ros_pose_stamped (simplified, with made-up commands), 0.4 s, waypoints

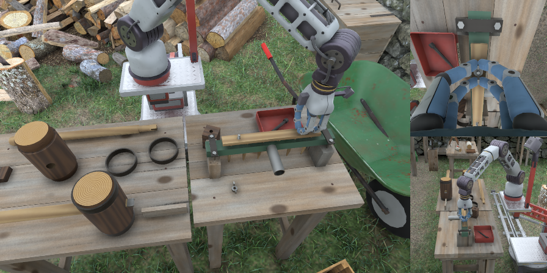R 733 483 161, 0 -1 -100, 100 4 0, 0, tips 18 -7 146, 18 6 146, -18 6 146, -18 -7 146. Base. Camera 1194 147 739, -63 5 -78, 11 99 -3
pose: {position: {x: 0.7327, y: 0.4831, z: 0.1607}, orientation: {x: 0.691, y: 0.722, z: -0.001, w: 0.004}}
gripper: {position: 0.0000}
thumb: {thumb_x: 0.0185, thumb_y: -0.0070, thumb_z: 0.1455}
index: {index_x: 0.0184, index_y: 0.0060, index_z: 0.1461}
middle: {middle_x: -0.0184, middle_y: 0.0059, middle_z: 0.1458}
ring: {ring_x: -0.0184, ring_y: -0.0072, ring_z: 0.1457}
base: {forward: 0.0000, left: 0.0000, turn_left: 0.000}

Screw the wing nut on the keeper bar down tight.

pose: {position: {x: 0.7327, y: 0.4842, z: 0.1617}, orientation: {x: 0.912, y: 0.410, z: -0.001, w: 0.001}}
thumb: {thumb_x: 0.0188, thumb_y: 0.0209, thumb_z: 0.1261}
index: {index_x: 0.0184, index_y: -0.0359, index_z: 0.1141}
middle: {middle_x: -0.0184, middle_y: -0.0331, middle_z: 0.1151}
ring: {ring_x: -0.0184, ring_y: 0.0327, ring_z: 0.1157}
